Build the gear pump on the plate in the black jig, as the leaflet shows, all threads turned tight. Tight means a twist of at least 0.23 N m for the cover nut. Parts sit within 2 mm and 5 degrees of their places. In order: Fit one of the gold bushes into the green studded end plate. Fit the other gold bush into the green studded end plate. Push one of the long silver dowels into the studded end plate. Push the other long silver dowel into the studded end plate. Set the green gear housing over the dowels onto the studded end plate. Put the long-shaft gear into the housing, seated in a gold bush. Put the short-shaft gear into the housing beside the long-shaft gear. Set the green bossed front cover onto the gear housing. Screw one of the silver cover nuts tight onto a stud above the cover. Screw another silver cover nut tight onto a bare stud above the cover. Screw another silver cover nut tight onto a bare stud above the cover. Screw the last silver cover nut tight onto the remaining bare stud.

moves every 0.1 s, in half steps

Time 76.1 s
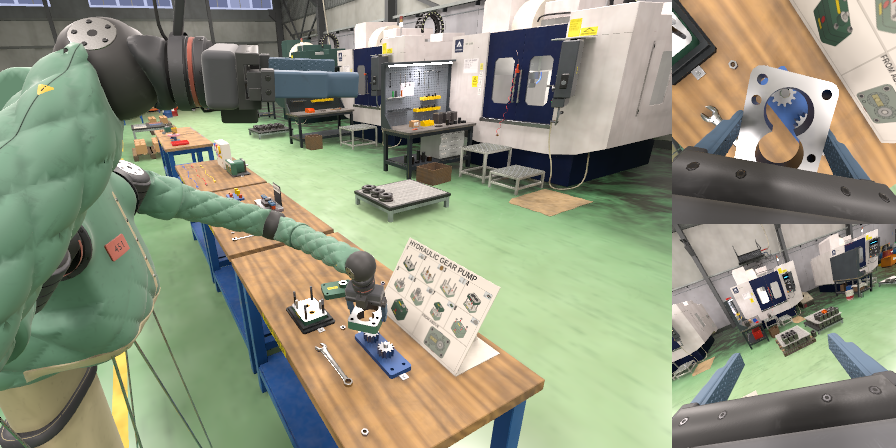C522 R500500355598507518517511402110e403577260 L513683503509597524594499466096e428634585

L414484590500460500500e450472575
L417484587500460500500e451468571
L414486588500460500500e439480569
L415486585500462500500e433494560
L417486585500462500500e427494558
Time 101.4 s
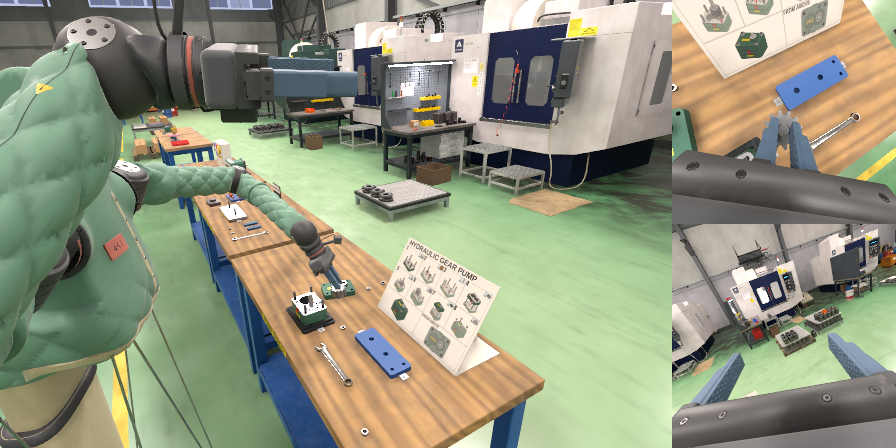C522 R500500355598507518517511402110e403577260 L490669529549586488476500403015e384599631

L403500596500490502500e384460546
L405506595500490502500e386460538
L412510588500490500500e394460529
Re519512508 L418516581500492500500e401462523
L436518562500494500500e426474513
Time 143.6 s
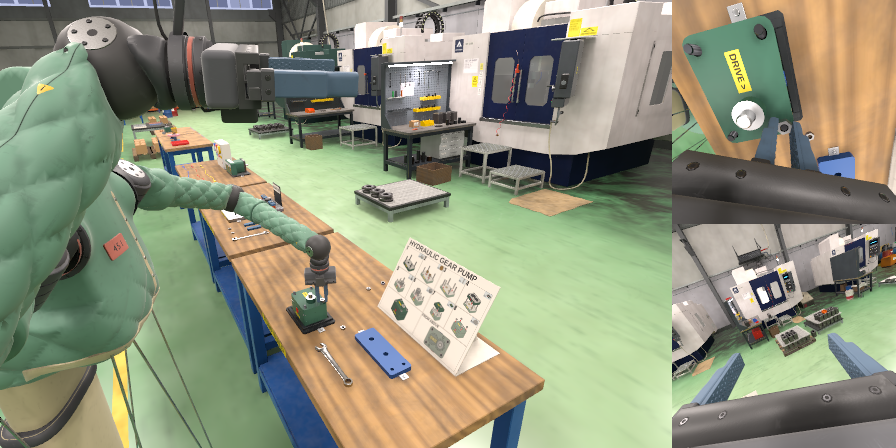C522 R500500355598507518517511402110e403577260 L476696545501600500600499502016e381618626

L497498504500558500500
L497498504500588500500e518482500
L497498504500606500500
L498498502500616500500
L498498502500618500500
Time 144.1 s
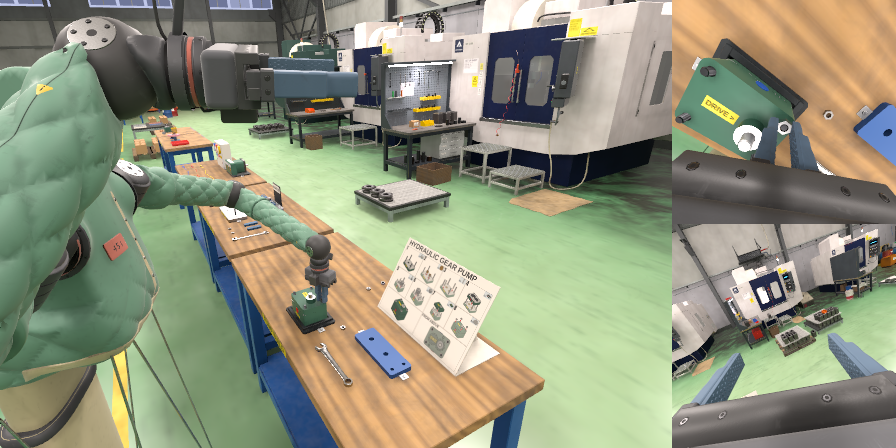C522 R500500355598507518517511402110e403577260 L476696545500600500573500432016e383614627

L498498502500618500500e518482500
L500498502500616500500
L500498502500614500500
L500498502500616498500e519482498
L500498502500616498500
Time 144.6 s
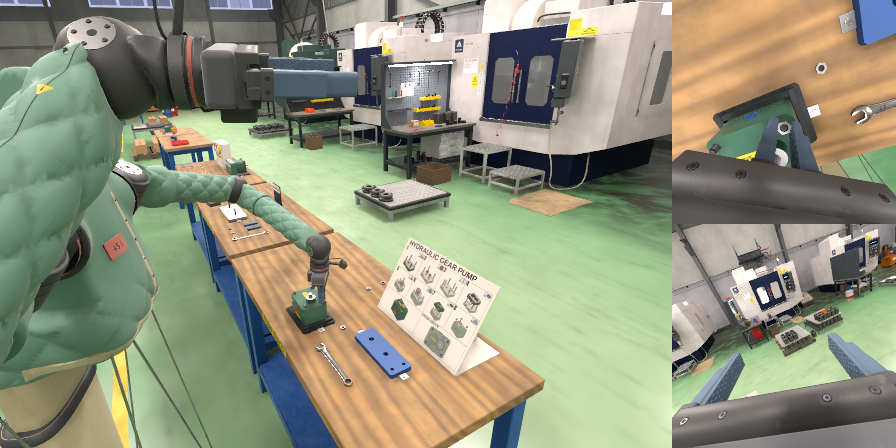C522 R500500355598507518517511402110e403577260 L476696545500600500477500403016e386609628

L500498500500618500500
L498498500500616500500
L498498500500616498500
L498498500498618500500e517484497
L498498500498616500500
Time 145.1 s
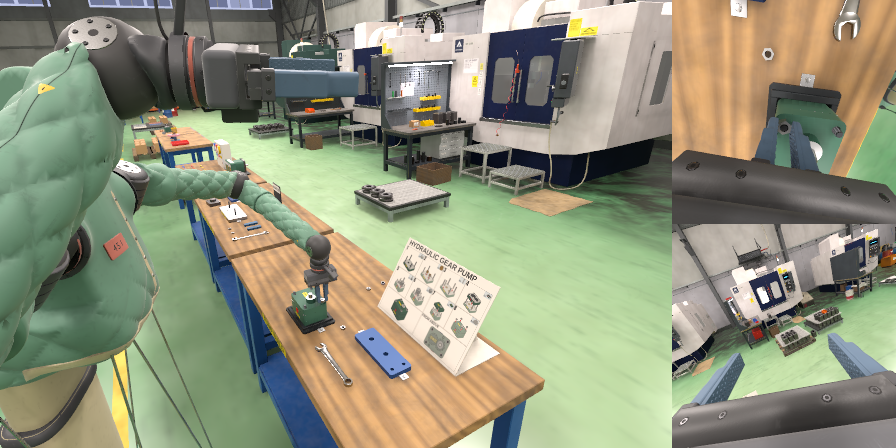C522 R500500355598507518517511402110e403577260 L476696545500600500404500472016e388604628

L498498500500616500500
L498498500500616500500e519484496
L496498499500616500500
L496498499500616500500
L496498499500618500500
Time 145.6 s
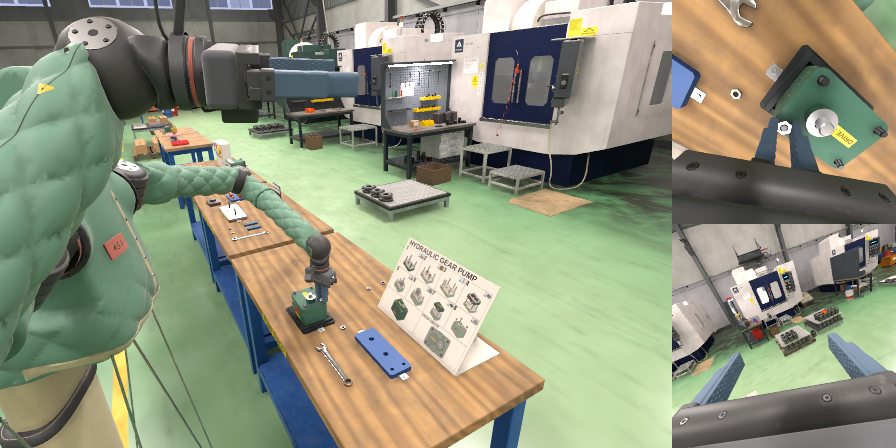C522 R500500355598507518517511402110e403577260 L476696545500600500428500569016e390599628

L496498499500616500500e519484496
L496498499500616500500
L496498501500616500500
L496498501500616500500
L496498501502612500500e520486494
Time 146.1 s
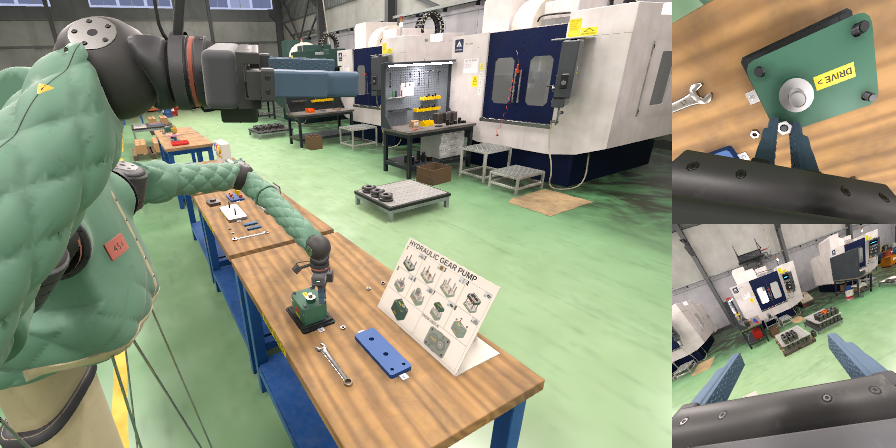C522 R500500355598507518517511402110e403577260 L476696545501600500523500597016e392595629

L496498501502574500500
hold
L496498501500506500500
hold
hold
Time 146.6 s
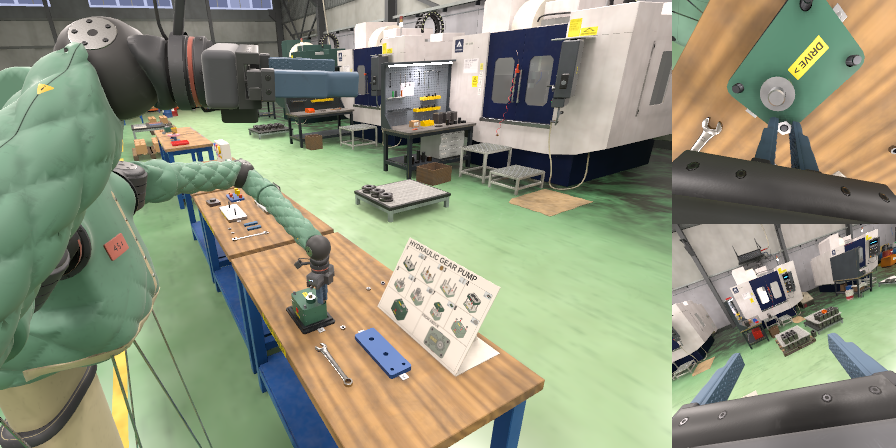C522 R500500355598507518517511402110e403577260 L476696545501600500554500584016e393593628

L496498501500494502510
L495500503500486502509
L495500503500460500500
L495500503500430500500
L496500501500404500500
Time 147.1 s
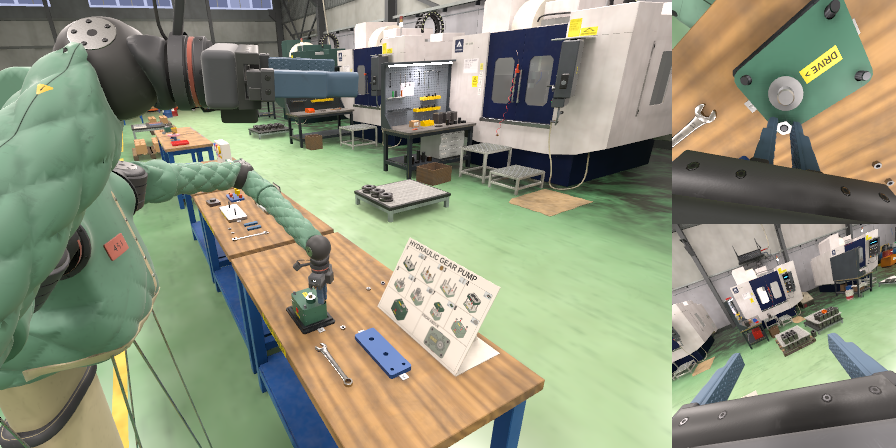C522 R500500355598507518517511402110e403577260 L476696545500600500530500595026e393595629

L498498502500390500500e503516495
L498498502500382500500
L498498502498384500500
L498500502498382500500
L498496502500380500500e499520496
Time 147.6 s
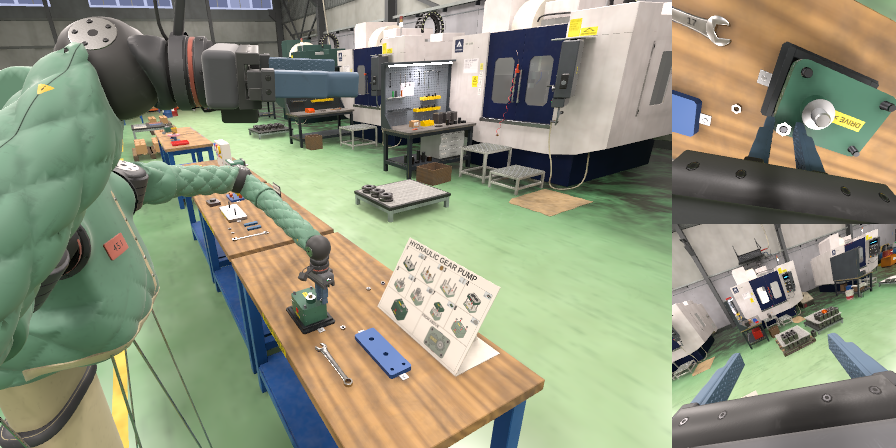C522 R500500355598507518517511402110e403577260 L476697545500600500433500575025e390599628

L498496502500382500500
L498498502500382500500
L498498502500384500500e499518496
L498498502500384500500
L498498502500382500500
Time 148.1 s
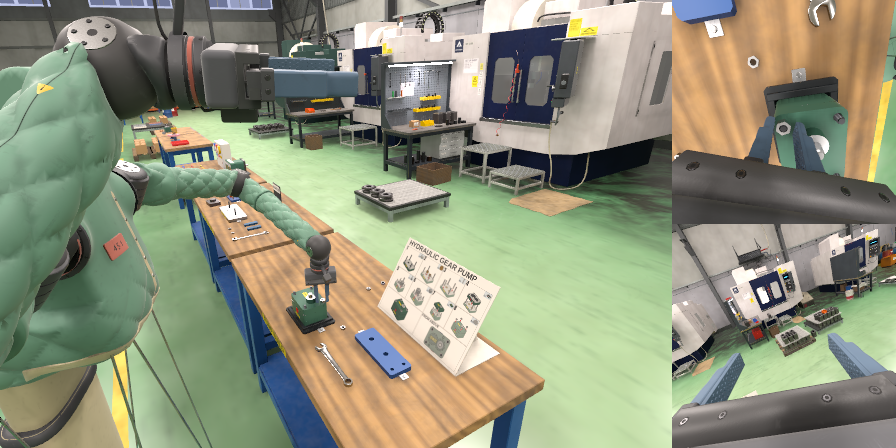C522 R500500355598507518517511402110e403577260 L476696545500600500402500479025e388604628

L498500502500380500500
L498498502500380498500e499520494
L498498502500380498500
L500496502500384500500
L498500500500382500500
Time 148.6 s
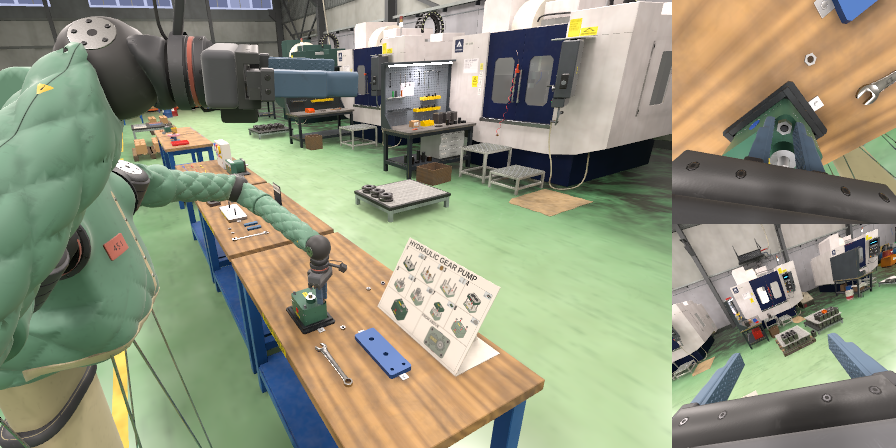C522 R500500355598507518517511402110e403577260 L476696545500600500472500404025e386609628

L498498500500384500500e499520494
L496498501500380500500
L498498502500380500500
L498500502500384500500
L498498502500382498500e498522491
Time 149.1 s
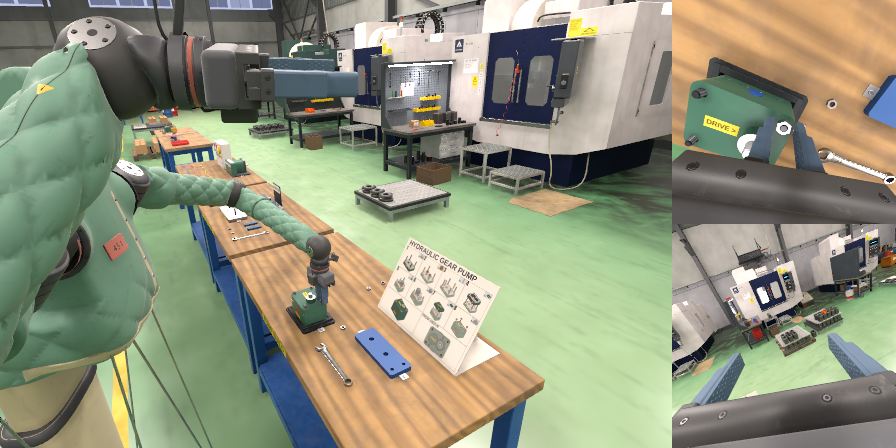C522 R500500355598507518517511402110e403577260 L476696545500600500569500428025e383614626

L498498502500382498500
L498498502500388500500
L498498502500424500500
L498498502500468500500
hold
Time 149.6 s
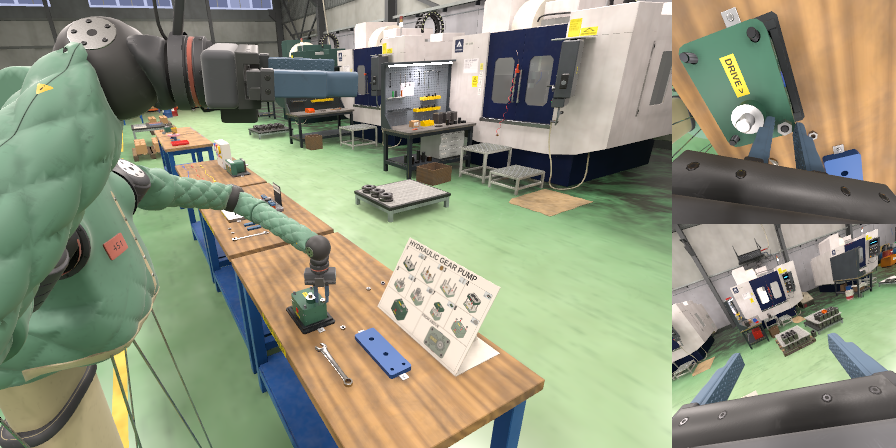C522 R500500355598507518517511402110e403577260 L476696545500600500600500496025e381618625

hold
L498498502500500500488
hold
hold
hold
L497498504500504500500
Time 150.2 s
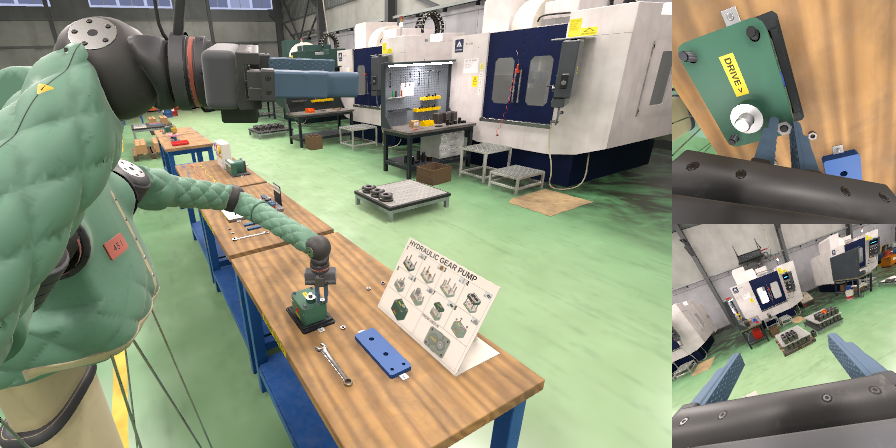C522 R500500355598507518517511402110e403577260 L476696545500600500600500496017e381618625

L497498504500530500500
L497498504500562500500e516486501
L497498504500592500500
L497498504500610500500
L500498502500616500500
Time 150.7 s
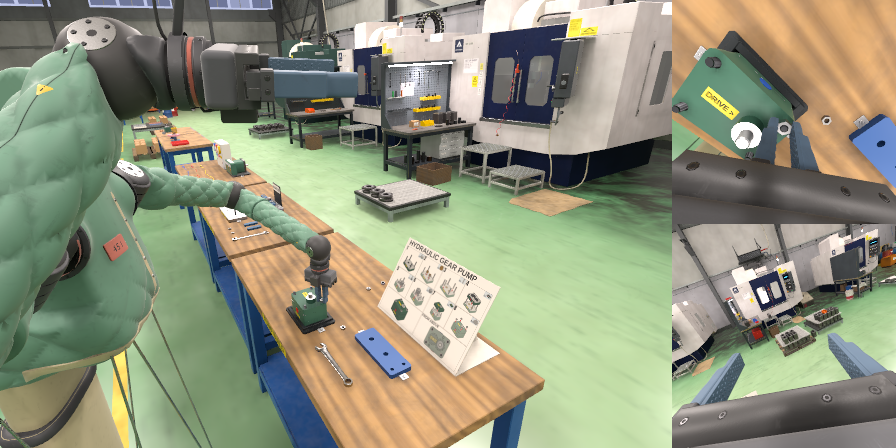C522 R500500355598507518517511402110e404578260 L476696545500600500581500441017e383615626

L500498502500618500500e518480500
L500498502500620500500
L500498502500620498500
L500498502500620498500
L500498502500616500500e518482500
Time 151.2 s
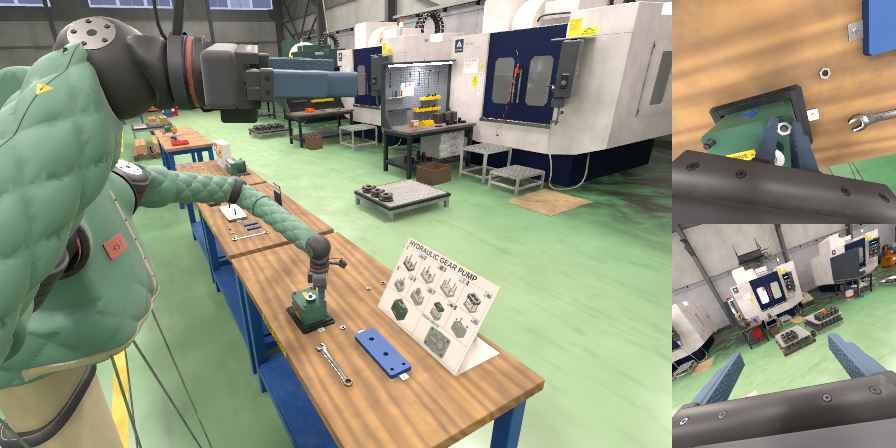C522 R500500355598507518517511402110e403577260 L476697545500600500488500401017e385610627

L500498502500616500500
L500498502500616500500
L500498502500620498500
L498498502500620500500e519480498
L498498500500618500500
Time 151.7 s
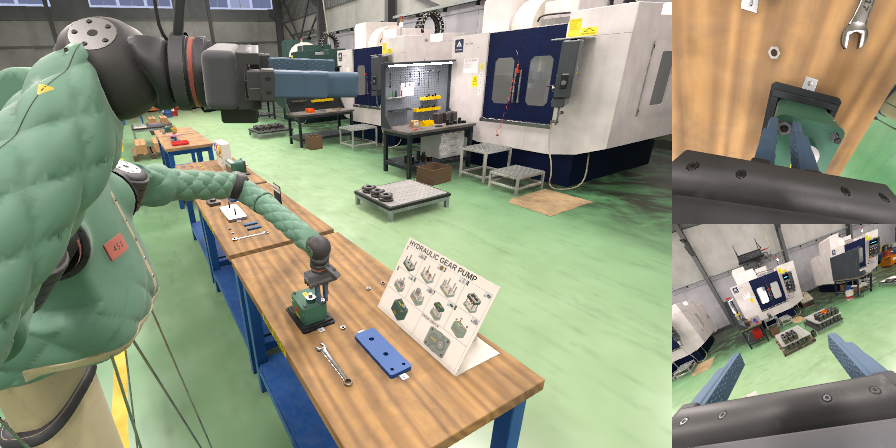C522 R500500355598507518517511402110e403577260 L476697545500600500408500461017e388605628

L498498500500618500500
L498498500500618500500
L498498500500618500500
L498498502500618500500e519482496
L498498502500618500500
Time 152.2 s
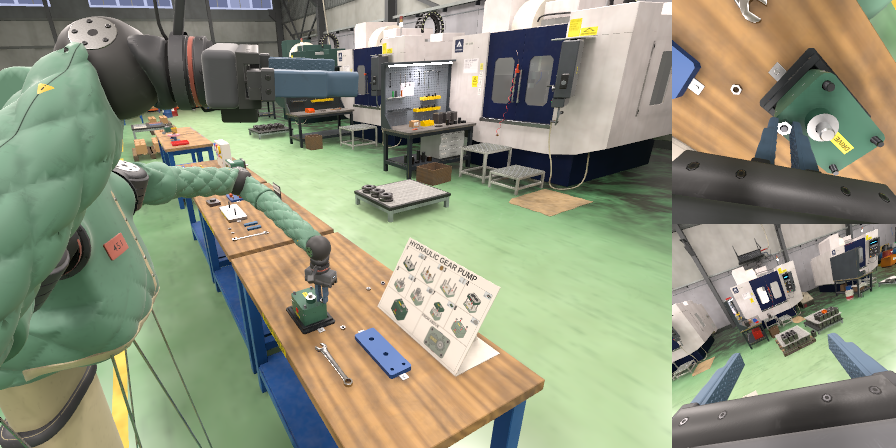C522 R500500355598507518517511402110e403577260 L476697545500600500421500561017e390600628

L498498502500618500500
L498498502500618500500
L498498502500618500500e519482496
L498498502500618500500
L498498502500614500500
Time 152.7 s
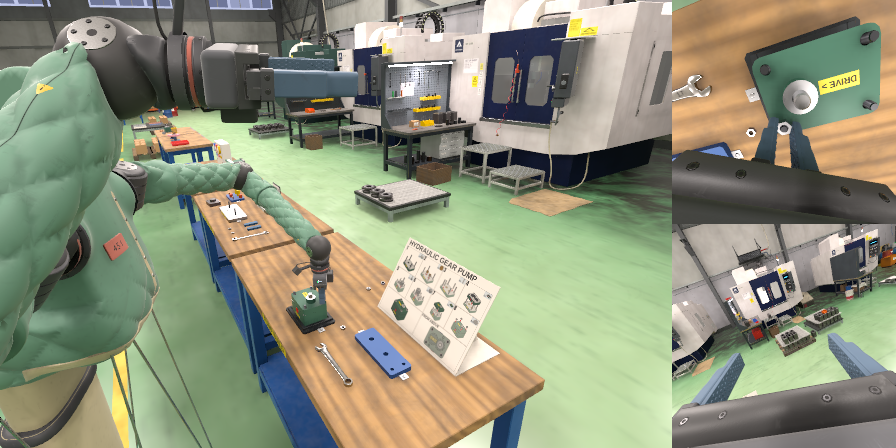C522 R500500355598507518517511402110e403577260 L476697545500600500514500599017e393595628

L498498502500580500500
hold
hold
L498498502500500500500
L498498502500500500510
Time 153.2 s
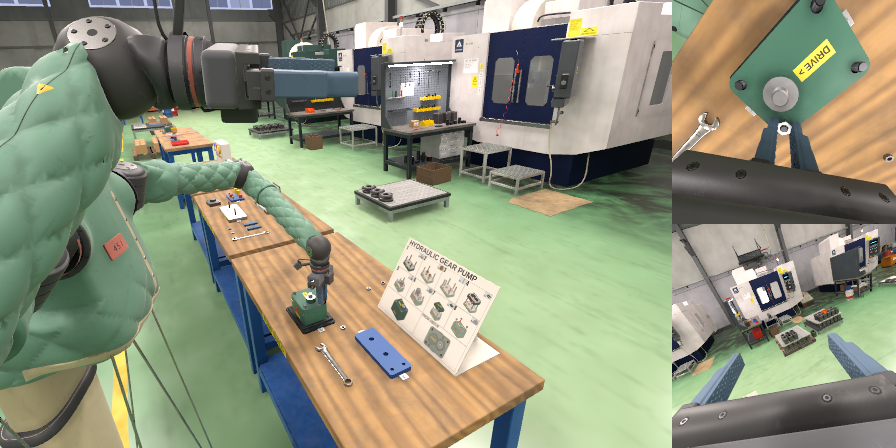C522 R500500355598507518517511402110e403577260 L476697545500600500547500588017e393594628

L498498502500498500508
L496496501500492500500
L496496501500466500500
L498498502500438500500
L498500502500412500500e505512495
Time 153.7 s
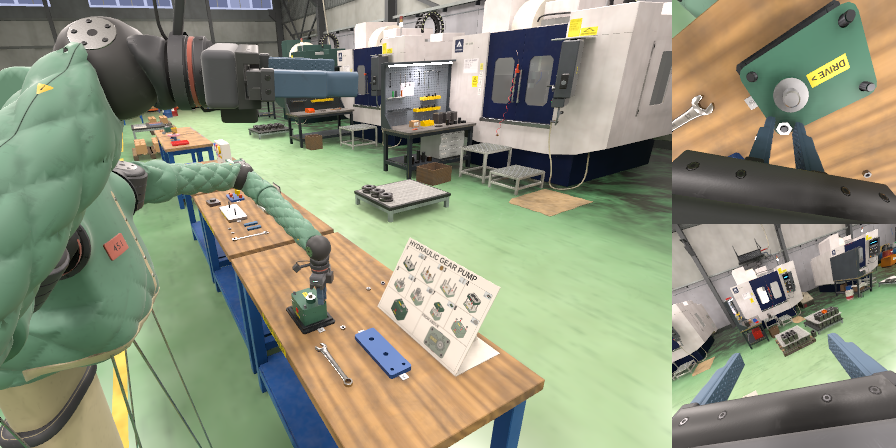C522 R500500355598507518517511402110e403577260 L476697545500600500519500598025e393595628

L498498502500392500500
L498498502500382500500
L498498502500382500500
L498498502500382500500
L498498502500382500500e499518496
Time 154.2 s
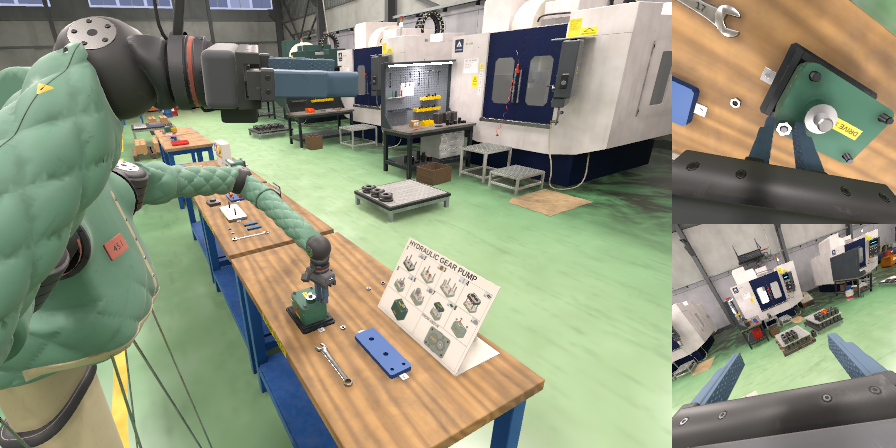C522 R500500355598507518517511402110e403577260 L476697545500600500425500566025e390600628

L498498502500382500500
L498498502500380500500
L498498502500382498500
L498498502500382498500e499518496
L498498502500380500500
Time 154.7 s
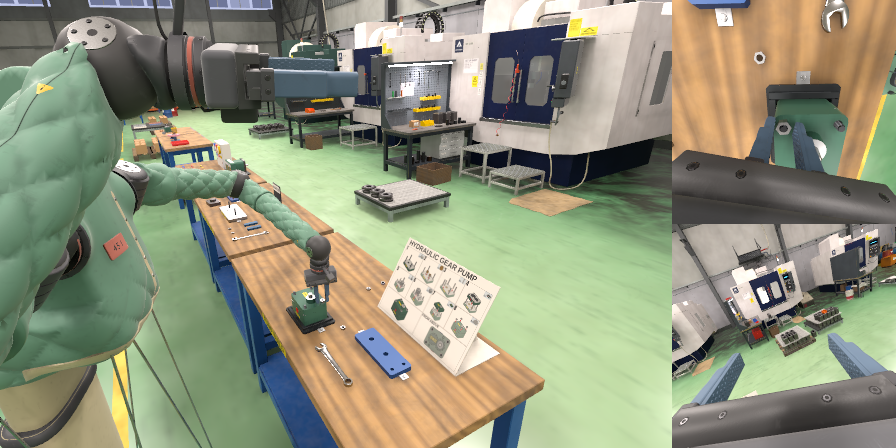C522 R500500355598507518517511402110e403577260 L476697545500600500406500466025e388604628

L498498502498382500500
L498500502500382500500
L498498502500384500500e499520494
L498498502500382498500
L498498502500382498500
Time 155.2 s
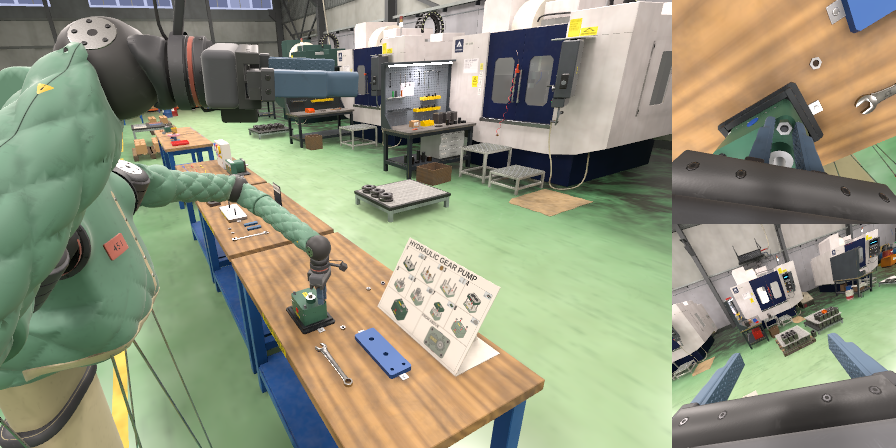C522 R500500355598507518517511402110e403577260 L476697545500600500484500401025e386609628

L498498502500380500500e500522492
L498498502500382500500
L498498502500380500500
L498498500500382500500
L500498502500384500500e500522492
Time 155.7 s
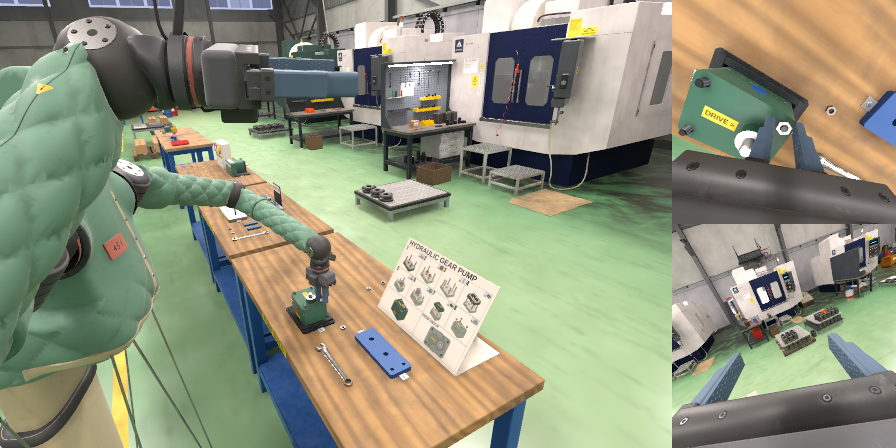C522 R500500355598507518517511402110e403577260 L476696545500600500578500438025e383614626

L498498502500382500500
L498498502500382500500
L498498502500416500500
L498498502500462500500
L498498502
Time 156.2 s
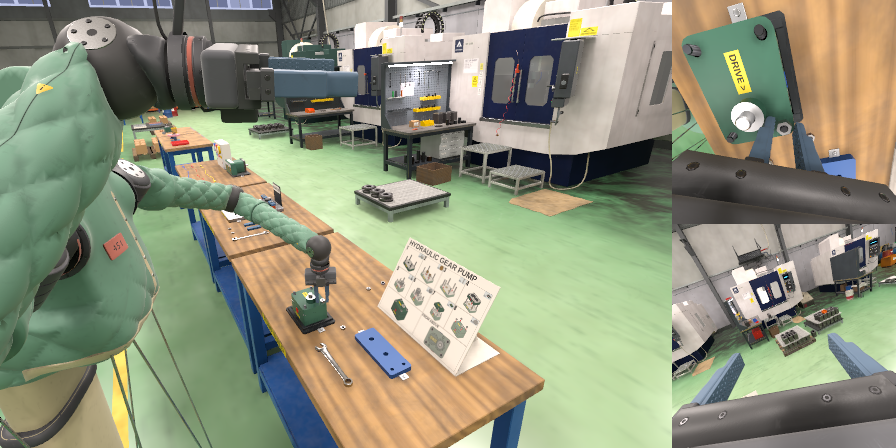C522 R500500355598507518517511402110e403577260 L476697545500600500600500504025e381619625

hold
L498498502500502498475
hold
hold
hold
hold
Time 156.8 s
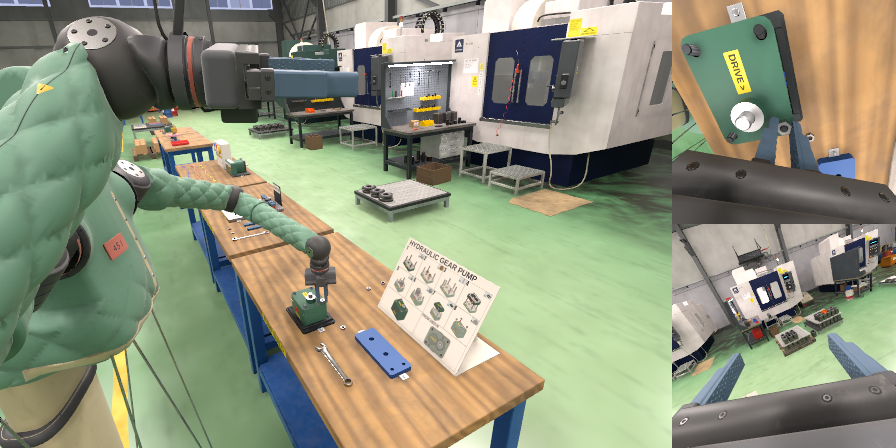C522 R500500355598507518517511402110e403577260 L476697545500600500600500503016e381619625

L498498502500522500500
L498498502500550500500e515490499
L498500502500578500500
L498500502500598500500
L498500502500612500500
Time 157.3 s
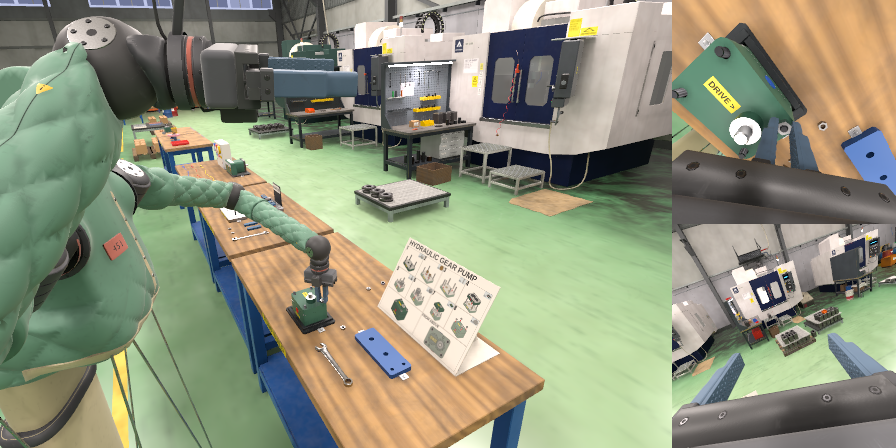C522 R500500355598507518517511402110e403577260 L476697545501600500589500454016e382616626

L498500502500614500500e520480500
L498500502500612500500
L498500502500614500500
L498500502500610500500
L498500502500610500500
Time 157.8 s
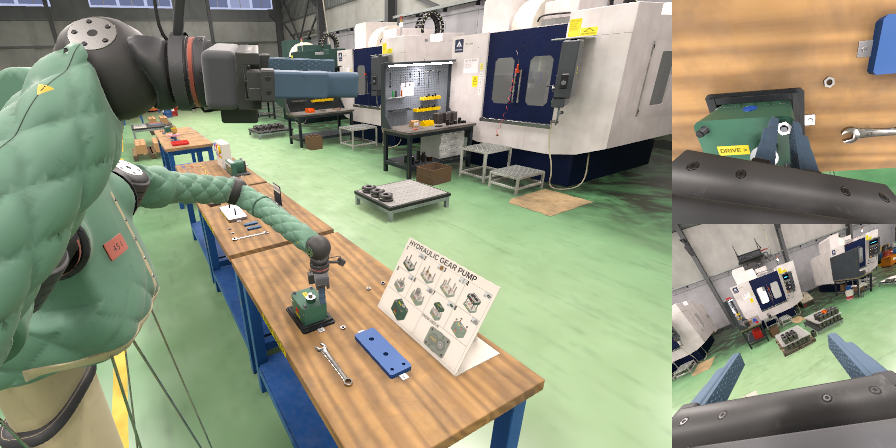C522 R500500355598507518517511402110e403577260 L476697545500600500508500400016e385611627

L498500502500614500500e519482498
L498500502500612500500
L498500502500612500500
L498500502500612500500
L498500502500612500500e519484498
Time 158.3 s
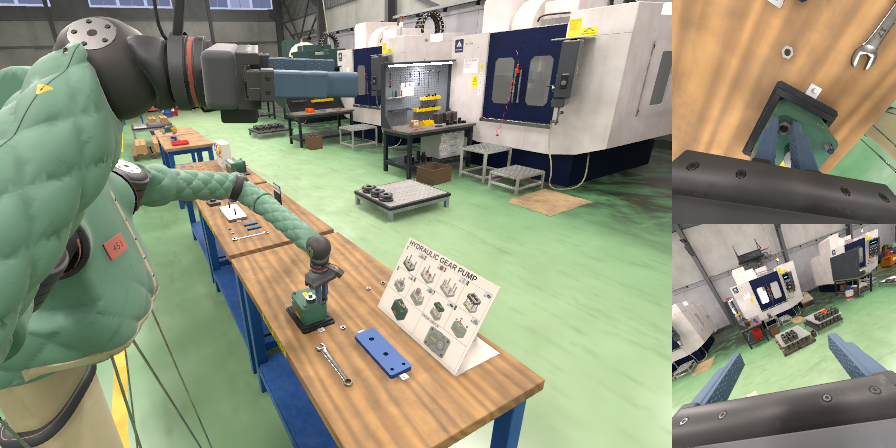C522 R500500355598507518517511402110e403577260 L476697545500600500420500440016e387606628

L498500502500614498500
L498500502500612498500
L498500502500612500500
L498500502500598500500
L498500502500576500500e517488495
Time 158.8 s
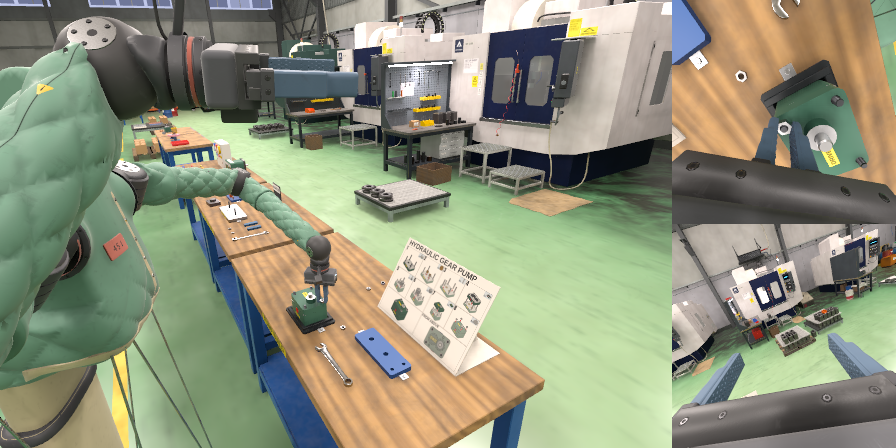C522 R500500355598507518517511402110e403577260 L476697545500600500405500532016e389602628

L498500502500564500500
L498500502500560500500
L498500502500558500500
L498500502500556498500
L498498502500542498500
